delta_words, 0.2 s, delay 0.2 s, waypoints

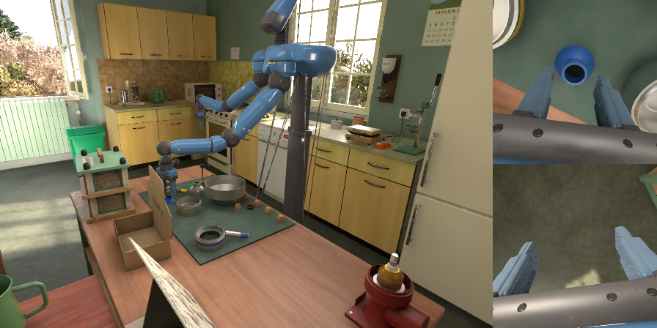R -359 500 2296, 0 100 0, 15 0 -99, 94. L -372 605 1274, 0 100 0, 87 0 -49, 50. Base. Camera 1453, 1 34 94, 100 -2 0

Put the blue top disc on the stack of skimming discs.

R right 0 L down 25 near 1 tipaway 0 B500500500
